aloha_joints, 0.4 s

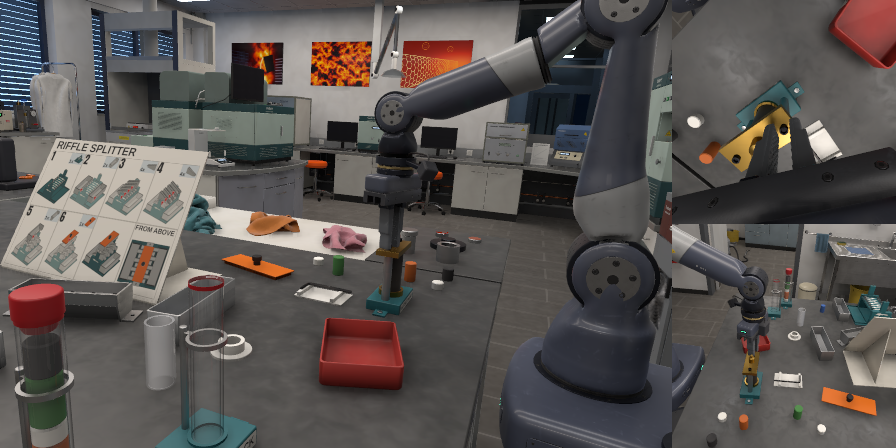R joints -1 12 100 0 68 -164, 404 8 132, 0 0 -100, 26 97 0, 16. Torso joints 490. Base. Camera 126 781 341, 44 -87 -22, -89 -46 5
[-0.024, 0.202, 1.749, -0.002, 1.193, -2.856, 0.14, 0.490, 0.000, 0.000, 0.000]

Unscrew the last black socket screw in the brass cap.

[-0.021, 0.183, 1.728, 0.001, 1.228, -1.968, 0.14, 0.490, 0.000, 0.000, 0.000]
